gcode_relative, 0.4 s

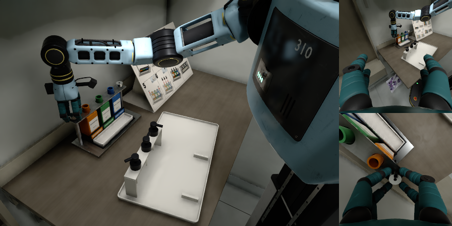R 585 -281 1013, 0 -1 -100, -19 98 -1, 14, tips 19 -15 131, 19 15 131, -19 15 131, -19 -15 131. L 326 284 1237, 37 -85 -37, -93 -37 -8, 112, tips 19 66 131, 19 -66 131, -19 -66 131, -19 66 131. Base. Camera 337 321 1506, -9 -77 -63, -100 7 5

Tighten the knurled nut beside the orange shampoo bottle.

T1 G91 G1 X0.3 Y0.3 Z0.0 A0.6 B0.2 C36.7 S4.7
T1 M100 (thumb) 0.0 5.9 0.9
T1 M100 (index) 0.0 -4.9 0.9
T1 M100 (middle) 0.0 -6.1 0.8
T1 M100 (ring) 0.0 6.1 0.8
